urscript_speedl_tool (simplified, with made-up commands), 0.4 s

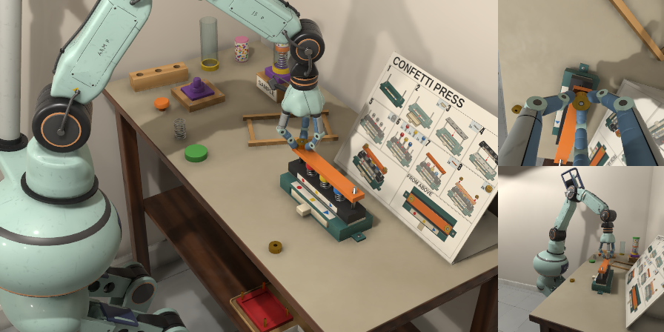R 119 993 1444, 1 100 0, 96 -1 29, 21, tips 0 -18 146, 16 9 146, -16 9 146. Camera 1895, 0 59 81, 100 0 0

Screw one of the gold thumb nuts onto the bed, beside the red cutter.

speedl(in_tool([0.000, -0.001, 0.001, 0.00, 0.00, 2.23]), a=5)
rq_move(243)
set_thumb([0.000, 0.000, 0.000])
set_index([0.000, 0.000, 0.000])
set_middle([0.000, 0.000, 0.000])
